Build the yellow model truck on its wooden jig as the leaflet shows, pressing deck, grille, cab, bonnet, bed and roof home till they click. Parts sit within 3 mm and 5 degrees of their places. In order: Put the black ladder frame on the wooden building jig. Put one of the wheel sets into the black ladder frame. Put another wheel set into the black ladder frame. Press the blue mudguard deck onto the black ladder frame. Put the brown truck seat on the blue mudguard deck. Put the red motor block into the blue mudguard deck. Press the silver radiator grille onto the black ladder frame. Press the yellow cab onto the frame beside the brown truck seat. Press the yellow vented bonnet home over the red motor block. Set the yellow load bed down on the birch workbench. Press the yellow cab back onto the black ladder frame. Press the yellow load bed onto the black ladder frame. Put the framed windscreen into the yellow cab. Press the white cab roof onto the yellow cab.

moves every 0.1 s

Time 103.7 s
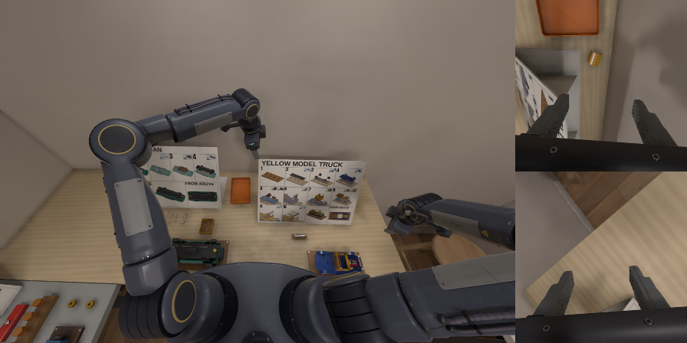C551 R626666320525594521445532423066e602550259 L496628383516597519505480598076e426568323

L491543515489509501500
L500552511494509501500e508536521
L506555506497509501500e509535519
L508553505498508501500e512533516
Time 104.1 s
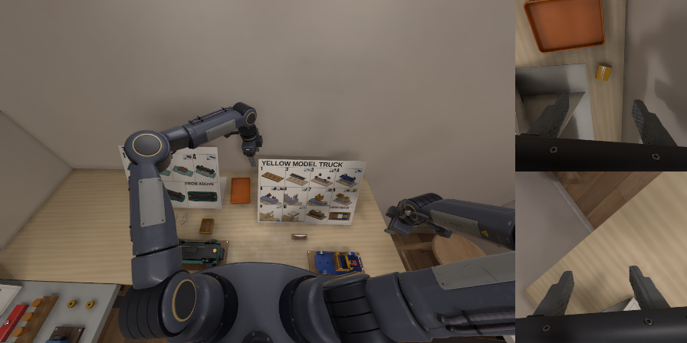C551 R626666320525594521445532423066e602550259 L495650388516599505519493598076e429583332

L510551503498507501500e515531514
L511549501497507501500e517532513
L511545499497506501500
L510541497497505501500
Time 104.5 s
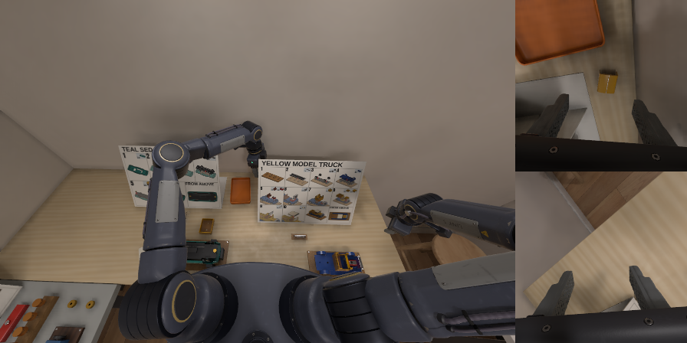C551 R626666320525594521445532423066e602550259 L500672389514599498529498596076e436597338

L507531497498503501500
L503524499499502500500
L501513500499501500500
L499504500
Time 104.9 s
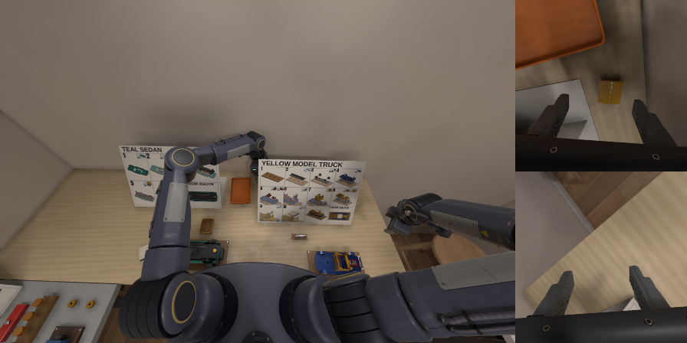C551 R626666320525594521445532423066e602550259 L503683389513599497532499595076e440603339

hold
hold
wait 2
L499507499
L499515498
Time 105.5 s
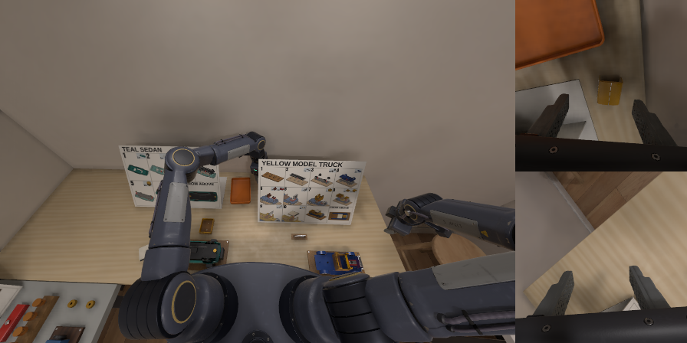C551 R626666320525594521445532423066e602550259 L503684389513599497532498595076e440603340

L499519498497501500500
L500516499
L499515499
L499512499
